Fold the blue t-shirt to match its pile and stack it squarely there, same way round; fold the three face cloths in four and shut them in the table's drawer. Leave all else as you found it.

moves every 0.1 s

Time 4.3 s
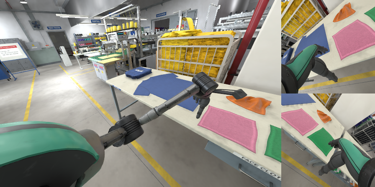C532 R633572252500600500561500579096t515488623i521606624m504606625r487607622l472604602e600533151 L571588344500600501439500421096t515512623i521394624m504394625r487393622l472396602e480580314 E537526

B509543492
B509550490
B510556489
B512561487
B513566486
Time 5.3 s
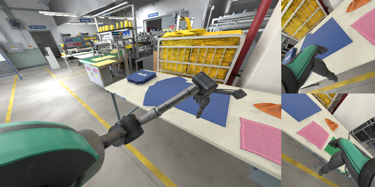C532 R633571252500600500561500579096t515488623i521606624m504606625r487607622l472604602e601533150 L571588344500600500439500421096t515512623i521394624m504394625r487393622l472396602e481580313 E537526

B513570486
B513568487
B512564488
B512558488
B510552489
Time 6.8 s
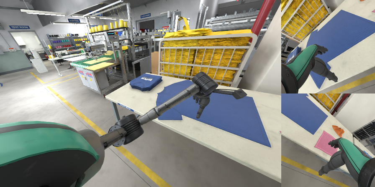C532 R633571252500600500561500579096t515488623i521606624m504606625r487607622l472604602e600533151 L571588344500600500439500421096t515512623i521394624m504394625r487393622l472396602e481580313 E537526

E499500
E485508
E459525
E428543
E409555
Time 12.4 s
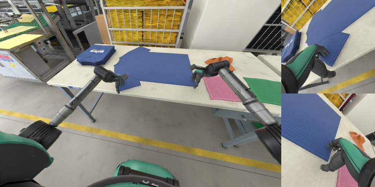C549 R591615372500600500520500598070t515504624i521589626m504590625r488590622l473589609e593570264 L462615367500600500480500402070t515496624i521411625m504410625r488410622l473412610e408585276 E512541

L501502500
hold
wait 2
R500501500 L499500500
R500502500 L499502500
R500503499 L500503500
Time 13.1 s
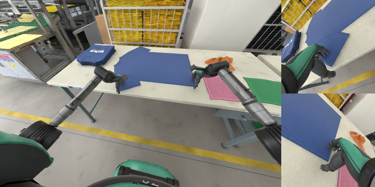C549 R591616372500600500520500598070t515504624i521589626m504590625r488590622l473589609e593570264 L462616368500600500480500402070t515496624i521411625m504410625r488410622l473412610e408586276 E512541

R500503499 L500503499
R500503500 L500503499
R500503500 L500503500
R500504500 L500504500
R500504500 L500504500500500500500
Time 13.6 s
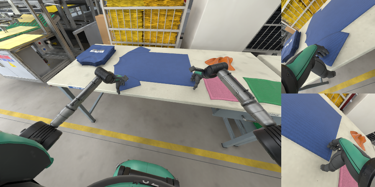C549 R591618372500600500521500598070t515504624i521589626m504590625r488590622l473589609e593571264 L462617368500600501480501402070t515496624i521411625m504411625r488410622l473412610e408586276 E512541

R500503500
R500503500
R500504500
R500504500
R500504500 L500504499m500500501
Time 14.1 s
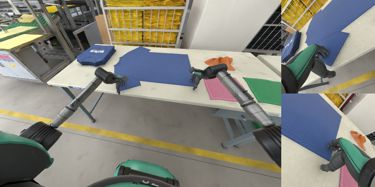C549 R592619373500600501520499598070t515504624i521589626m504590625r488590622l473589609e592571264 L462617368500600501480501402070t515496624i521411625m504411625r488410622l473412610e408586275 E512541

Ri500501500
hold
hold
Rt500505500i500496500m500495501r500495500l499497500 L500504500t500495500i500505500m500505500r500505500l500502500
Rl499497500 Ll500502500
Rt500505500r500495500l499498500 Lt500495500r500505500l499501499
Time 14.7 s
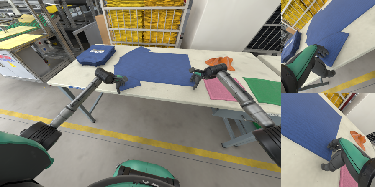C549 R592619373500600501520499598064t515508624i521586626m504587625r488586622l473583611e592571264 L462617368500600502480502402064t515492624i521413625m504413625r488414622l474417611e408586275 E512541

Rt500504500i500496500m500495500r500495500l499502499 Lt500496500i500505500m500505500r500505500l499498499
Rt500504500i500496500m500495500r500495500l499503498 Lt500496500i500505500r500505500l499497498
Rt500504500i500496500m500495500r500495500l499505498 Lt500496500i500505500m500505501r500505500l499495498
Rt500504500i500496500m500495500r500495500l499508498 Lt500496500i500505500m500505501r500505500l499492498
Rt500504500i500495500m500495500r500495500 Lt500496500i500505500r500505500l499492498
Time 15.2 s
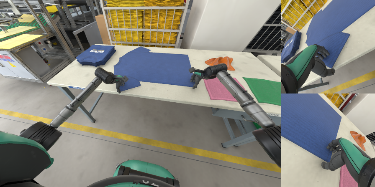C549 R592619373500600501520499598053t515514624i521582626m504582625r488579622l473586610e592571264 L462617368500600502480502402053t515486624i521418625m504418625r488422622l473414610e408586275 E512541

Rt500504500i500495500r500495500 Lt500496500i500505500m500505500r500505500
Rt500504500i500495500m500496501r500495500 Lt500496500i500505500m500505500r500505500
Rt500504500i500495500m500496501r500495500 Lt500496500i500505500m500505500r500505500
Rt500504500i500495500m500496501r500495500 Lt499496500i500505500m500505500r500505500
Rt500504500i500495500m500495500r500495500 Lt499496500i500505500m500505500r500505500
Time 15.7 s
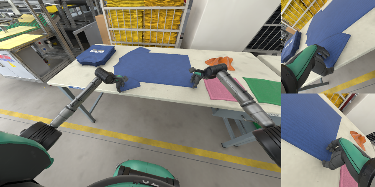C549 R592619373500600501520499598042t515519624i521576626m504577625r488571622l472590609e592571264 L462617368500600502480502402042t515481624i521423625m504424625r488429622l472410609e408586275 E512541

Ri500494500m500495500r500495500 Li500505500m500505500r500505500
Rt500503500i500494500m500495500r500495500 Lt500496500i500505500m500504500r500505500
Rt500504500i500494500m500495500r500495500 Lt500496500i500505500m500504500r500505500
Ri500494500m500496500r500495500 Lt500496500i500505500m500504500r500505500
Rt499504500i500494500m500496501r500495500 Lt500496500i500505500m500504500r500505500
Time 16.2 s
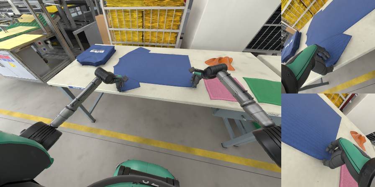C549 R592619373500600501520499598030t516524625i521569626m504569625r488563622l472590609e592571264 L462617368500600502480502402031t515476625i521429625m504429625r488437622l472410609e408586275 E512541

R500505499t499504500i500494500m500496501r500495500 Lt500496500i500505500m500504500r500505500
Rt500504500i500493500m500496500r500495500 Lt500496500i500505500m500504500r500505500
R500505499t500504500i500493500m500495500r500495500 Lt500496500i500505500m500504500r500505500
Rt500504500i500493499m500495500r500495500 Lt500496500i500505500m500504500r500505500
Rt500504500i500492499m500495500r500495500 Lt500496500i500505500m500504500r500505500
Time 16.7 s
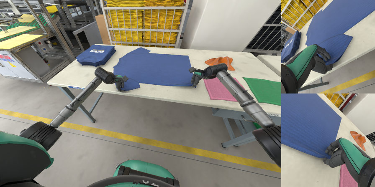C549 R592619373500600501520499598017t515530625i521560626m504562625r488556622l472590609e592571264 L462617368500600501480502402020t515470625i521435625m504435625r488445622l472410609e408586275 E512541

Rt500504500i500493499m500495500r500494500 Lt500496500i500505500m500504500r500505500
R500504499t500505500m500496500r500494500 Lt500496500i500505500m500504500r500505500
Rt500505500i500495500m500496501r500494500 Lt500495500i500505500m500504500r500505500
Rt499506499i500495500m500496500 Lt500495500i500505500m500504500r500505500
Rt499506499i500495500m500496500 Lt500495500i500506500m500504500
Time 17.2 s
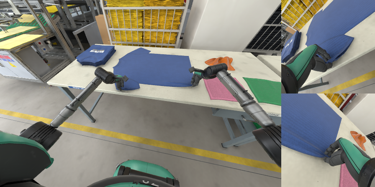C549 R592619373500600501520499598006t515534625i521554626m504556625r488548622l472590609e592571264 L462617368500600501480501402007t515463625i521442626m504441625r488452622l472410609e408586275 E512541

R500505499t499506499i500494499m500495500 Lt500495500i500506500m500504501
Rt500502499i500498499m500495500 Lt500495500i500506500m500504501
Rm500495500 Lt500494500i500507499m500505500
Rt500502499m500494499 Lt500492499i500502499m500506499
Rm500499500 Lm500506499
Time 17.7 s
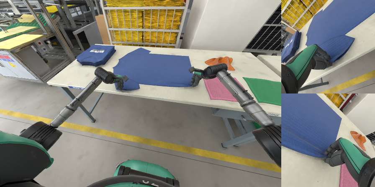C549 R591619373500600501520499598004t515532625i521553625m504550625r488547622l472590609e592571264 L462617368500600501480501402000t515461626i521445626m504446626r488453622l472410609e408586276 E512541

Rt501515496i499493498m500498499 Lt500497498m500506499
Rt502526490i499487495m500495497l501499500 L500504499t500495498i500504499m500501499
Rt504534484i498482492m501492495 Lt501483494i499510497m500503498
Rt504534484l500499500 Lt503471487i499515494m500506496l500501500
Rl500498501 Lt504463481i498519491m501509495
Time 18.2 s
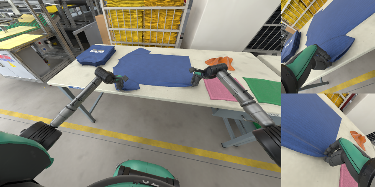C549 R592619373500600501520499598001t516535624i524551626m505552625r488548622l472589609e592571264 L462617368500600501480501402000t515460625i522446626m504449625r488453622l472411609e408586276 E512541

Rt503532485 L500505500t504464482l500501500
Ll500502501
Rl500501500
L501504499m500508496
Li495518492l500499500
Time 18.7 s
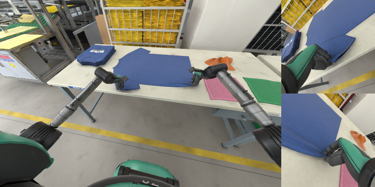C549 R592619373500600501521499598001t517535624i524551626m505552625r488548622l472588610e592571264 L462617368500600501480501402000t516459625i525447626m504448625r488453622l472413610e408586276 E512541

hold
hold
Li501520491
hold
hold
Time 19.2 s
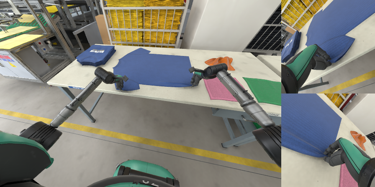C549 R592619373500600501521499598001t517535624i524551626m505552625r488548622l472588610e592571264 L462617368500600501480501402000t514458625i520445626m504448625r488453622l472412610e408586276 E512541

L500505500
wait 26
R499502498 L500502498
R499498496498500500500 L500500496
R498495492m500490495 L499497492498500500500
R498493488 L497493487
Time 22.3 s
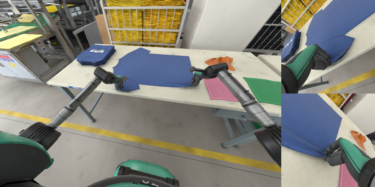C549 R591618371500600499521501598001t516536624i524552626m505552625r488548622l472588610e593571263 L461617366500600500480500402000t514458625i520445626m504448625r488453622l472412610e407586274 E512541

R496493483 L496492482
R496494479 L495493478
R495496478 L495496477
R496498477 L494497477
R496498477 L495497477
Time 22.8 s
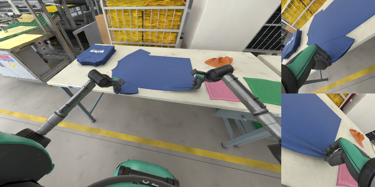C549 R589615361500600500521500598001t516536624i524552626m505552625r488548622l472588610e599574254 L459614355500600500480500402000t514458625i520445626m504448625r488453622l472412610e401585268 E512541

R496498477 L495497476
R496498477 L495497476
R495499477 L494498476
R496499478 L494498477
R496499478 L495497477
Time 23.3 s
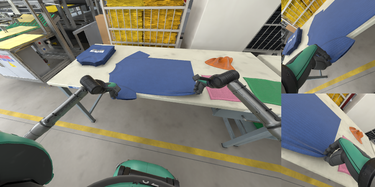C549 R586614349500600499520501598001t516536624i524552626m505552625r488548622l472588610e605575244 L456613343500600500480500402000t514458625i520445626m504448625r488453622l472412610e394583259 E512541

R496498477 L495497477
R495498477 L495498476
R495498477e511495483 L494498476
R495499477 L495497477
R496499477 L495497477
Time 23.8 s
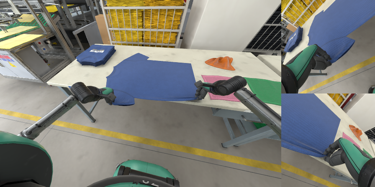C549 R583614337499600499520501598001t516536624i524552626m505552625r488548622l472588610e610574235 L453611331500600500480500402000t514458625i520445626m504448625r488453622l472412610e387579249 E512541

R496499478500500499500 L495498477
R496499479 L495498479
R496499482 L495498481
R498499486 L497499486
R498499491 L498499490
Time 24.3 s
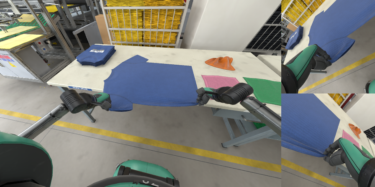C549 R582613328500600500520500598001t516536624i524552626m505552625r488548622l472588610e614572227 L451610321500600499479500402000t514458625i520445626m504448625r488453622l472412610e384576240 E512541

R499500495
hold
R500500500499500500500
hold
hold
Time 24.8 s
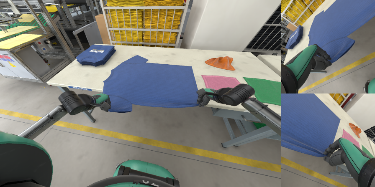C549 R581613326500600499520501598001t516536624i524552626m505552625r488548622l472588610e614571226 L451610320500600499479499402000t514458625i520445626m504448625r488453622l472412610e384576239 E512541

L500500499
hold
hold
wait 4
L500496502
R501500501 L501492505
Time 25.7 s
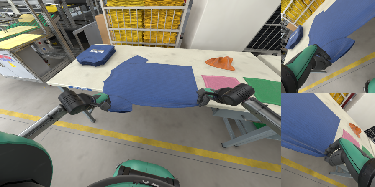C549 R581613326500600499520501598001t516536624i524552626m505552625r488548622l472588610e614571226 L451609321500600499479499402000t514458625i520445626m504448625r488453622l472412610e384576239 E512541

R501500502501500500500 L502488508
R501500503 L502485510
R501500503 L503480513
R501500504 L504478516501500500500
R501500505 L504478518
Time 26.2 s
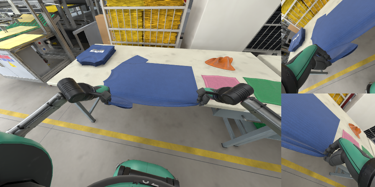C549 R582613328500600500520500598001t516536624i524552626m505552625r488548622l472588610e613572227 L453600327500600500479500402000t514458625i520445626m504448625r488453622l472412610e384575249 E512541

R501499505 L503479519
R501497505 L504479519
R501496505 L504480519
R501494506501500501500 L505480520
R501493506 L505482521
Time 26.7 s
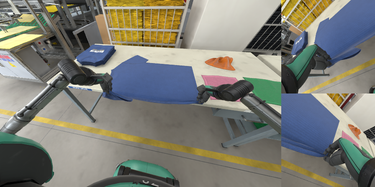C549 R582611331500600500520500598001t516536624i524552626m505552625r488548622l472588610e613572229 L455590337500600500480500402000t514458625i520445626m504448625r488453622l472412610e388574262 E512541

R501492506500500500500 L505483522
R501493506 L505485523
R501494507 L505487525
R502495507 L505489526
R502496507 L505490526
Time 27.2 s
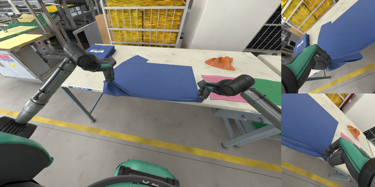C549 R583608334500600500520500598001t516536624i524552626m505552625r488548622l472588610e612572233 L457583350500600500480500402000t514458625i520445626m504448625r488453622l472412610e394574275 E512541

R502496507 L505491526
R501496507 L505492526
R501497507 L505493527
R501498508 L505495527
R501498508 L506497527
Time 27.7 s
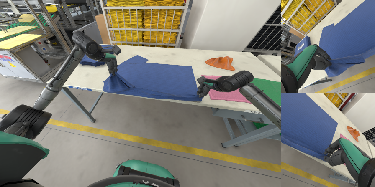C549 R584607338500600500520500598001t516536624i524552626m505552625r488548622l472588610e610573236 L460580363500600499480500402000t514458625i520445626m504448625r488453622l472412610e403573285 E512541

R502499508 L506498527
R502499507 L506499527
R502500507 L506502527
R501500507 L505503527
R501500508 L505504527
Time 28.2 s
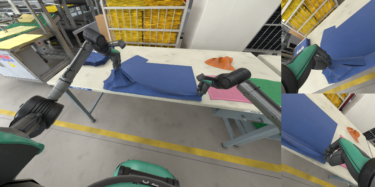C549 R585607342500600500520500598001t516536624i524552626m505552625r488548622l472588610e609573239 L463580378500600499480499402000t514458625i520445626m504448625r488453622l472412610e411571293 E512541

R502500508 L505505526
R501501507 L505506524
R501501505 L504506521
R501501504 L503505515
R501500503 L502503510
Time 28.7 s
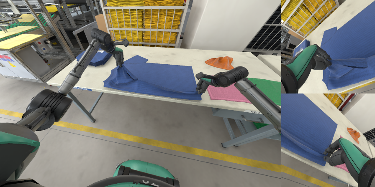C549 R585608345500600500521500598001t516536624i524552626m505552625r488548622l472588610e607573242 L465583388500600500480500402000t514458625i520445626m504448625r488453622l472412610e419568298 E512541

L501501505
hold
hold
hold
L499500500500500501500
hold
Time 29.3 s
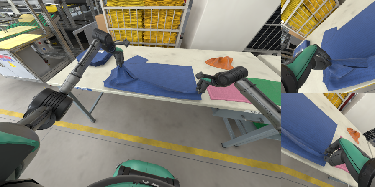C549 R585608346500600500521500598001t516536624i524552626m505552625r488548622l472588610e607573242 L465584389499600500480500402000t514458625i520445626m504448625r488453622l472412610e419568299 E512541

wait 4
R500500499 L500499499
R500500498 L500499498 B501500500
R500500497 L499500497 B503500500
R499499496 L499500496 B504500500
R499500495 L499500495 B506500500
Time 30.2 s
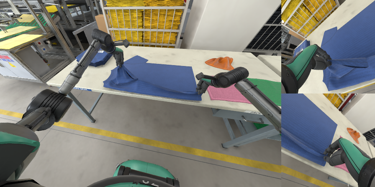C549 R585607344500600500521500598001t516536624i524552626m505552625r488548622l472588610e608573241 L465584388499600500480500402000t514458625i520445626m504448625r488453622l472412610e419569298 E512541

R499500493 L499500493 B507500500
R499500492 L498499492 B508500500
R499500491 L498500491 B509500500
R498499489 L498500489 B510500500
R498500488 L498500488 B512500500
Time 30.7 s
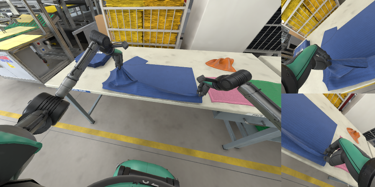C549 R584608340500600500520500598001t516536624i524552626m505552625r488548622l472588610e609573237 L464584383499600500480500402000t514458625i520445626m504448625r488453622l472412610e416570295 E512541

R498500488 L498499488 B513500500
R498500487 L498500487 B514500500
R498501486 L498500486 B514500500
R497500484 L497500485e488501492 B515500500
R498499483 L497499484 B516500500
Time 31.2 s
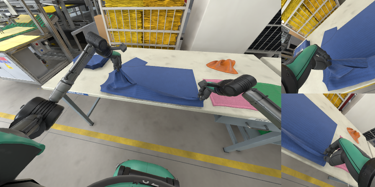C549 R583608332500600500520500598001t516536624i524552626m505552625r488548622l472588610e612572231 L463584376499600500480500402000t514458625i520445626m504448625r488453622l472412610e411572291 E512541

R498499484e508492487 L497500484 B517501500
R498500484 L497500484 B517501500
R497500483 L497500483 B517500500
R496500482 L497500482 B518500500
R497500482 L497499482 B518500500
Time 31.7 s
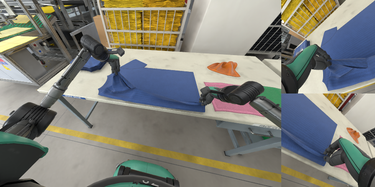C549 R581608324500600500520500598001t516536624i524552626m505552625r488548622l472588610e615569224 L461584367499600500480500402000t514458625i520445626m504448625r488453622l472412610e405573287 E512541

R497500483 L497499483 B518500500
R497500483 L496500483 B518500501
R497499482 L497499483 B518501501
R497500482 L497500483 B517501500
R497500483 L497500483 B517500500
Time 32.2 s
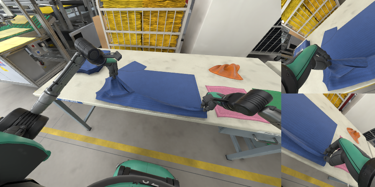C549 R580608315500600500520500598001t516536624i524552626m505552625r488548622l472588610e619564217 L460584358499600500480500402000t514458625i520445626m504448625r488453622l472412610e400574281 E512541

R497500483 L497499483 B517500500
R498500484 L498499485 B516500500
R498500486 L497500486 B515500500
R498499486 L497500485 B514500500
R498499486 L497499486 B514500500
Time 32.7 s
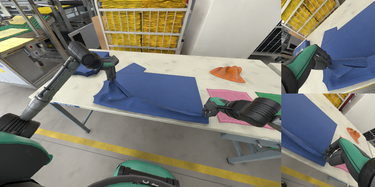C549 R578608307500600500520500598001t516536624i524552626m505552625r488548622l472588610e621557211 L458584351499600500480500402000t514458625i520445626m504448625r488453622l472412610e396574276 E512541

R498500487 L498499488 B513500500
R498500489 L498500489 B512500500
R498500490500501500500 L498500490 B510500500
R498499490 L498499490 B509500500
R498499491 L498499491 B508500500
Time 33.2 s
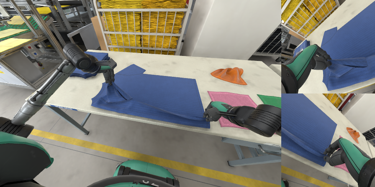C549 R577608301500600500521500598001t516536624i524552626m505552625r488548622l472588610e623550209 L457584345499600500480500402000t514458625i520445626m504448625r488453622l472412610e393573273 E512541

R499499493 L499499493 B507500500
R499500495 L499500495 B505500500
R500500496 L499500496 B504500500
B503500500
R500499498 L500499498
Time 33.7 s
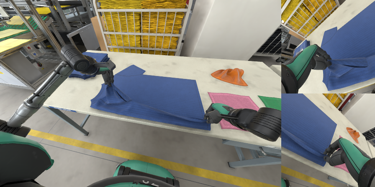C549 R577608299500600500521500598001t516536624i524552626m505552625r488548622l472588610e624546208 L457584343499600500480500402000t514458625i520445626m504448625r488453622l472412610e392573272 E512541

hold
hold
hold
hold
R500500501499500500500 L500502503499500500500
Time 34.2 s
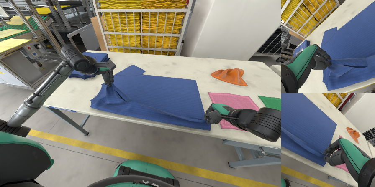C549 R577608299500600500521500598001t516536624i524552626m505552625r488548622l472588610e624546208 L457584343499600500480500402000t514458625i520445626m504448625r488453622l472412610e392573272 E512541

R500501503 L501504506
R500501505498500500500 L501506509498500500500
R501502506497500501500 L502508512497500501500
R501502507496500501500 L502511515496500501500
R501503508495500501500 L503513516496500501500
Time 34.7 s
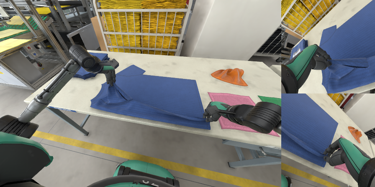C549 R577609302498600495521505598001t516536624i524552626m505552625r488548622l472588610e622553210 L458588349498600494480494402000t514458625i520445626m504448625r488453622l472412610e395574276 E512541

R500503508495499500500 L502514517496500500500
R500503507495499500500 L502514516496500500500
R500503506496500501500 L503515515496500501500
R500504505496500501500 L503516515496500501500
R501504504496500501500 L503517515496500501500
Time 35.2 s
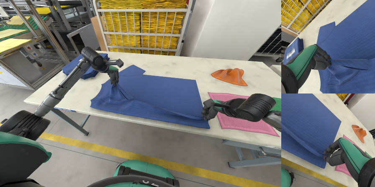C549 R577611305497599487520513597001t516536624i524552626m505552625r488547622l472588610e620561215 L459596357497599487480486403000t514458625i520445626m504448625r488453622l472412610e401576281 E512541

R501503504495500501500 L502517513496500501500
R501504504495500501500 L503517512496500501500
R500504504496500501500 L502518512496500501500
R500504503496500501500 L503519512496500501500
R500504503496500501500 L502518511497500501500
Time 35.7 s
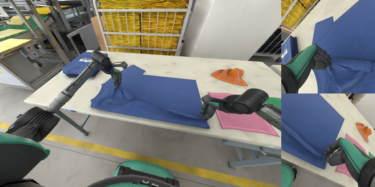C549 R578613307496598479520522596001t516536624i524552626m505552625r488547622l472588610e618565219 L461605363495598479480478404000t514458625i520445626m504448625r488453622l472412610e407577285 E512541

R500504502496500500500 L502516509497500500500
R500503501497500500500 L501515508497500500500
R500502501 L501511506498500500500
R500502501499500501500 L500508504499500501500
hold
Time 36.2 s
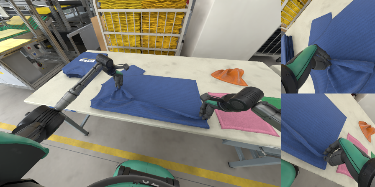C549 R578614307495597475520526595000t516536624i524552626m505552625r488547622l472588610e617567221 L461612366494597475480474405000t514458625i520445626m504448625r488453622l472412610e411578287 E512541

hold
L500500500
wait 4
R501500500 L501500502
L501501504
R501501501499500500500 L502502506
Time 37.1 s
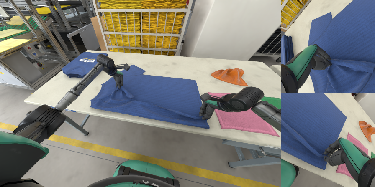C549 R578614307495597475520525595000t516536624i524552626m505552625r488547622l472588610e617567221 L461612367494597475480474405000t514458625i520445626m504448625r488453622l472412610e412578288 E512541

L502501507
R500501501 L502501507
R501501501500499500500 L502502507
R501501501 L502502507
L501501505
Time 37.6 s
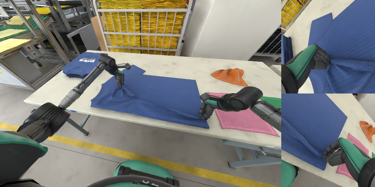C549 R578615308495596474519526595000t516536624i524552626m505552625r488547622l472588610e616568222 L462613371494597475480474405000t514458625i520445626m504448625r488453622l472412610e415577290 E512541

R500501500 L501500503
hold
L500500501
hold
L500500500
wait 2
L500500500499499499500
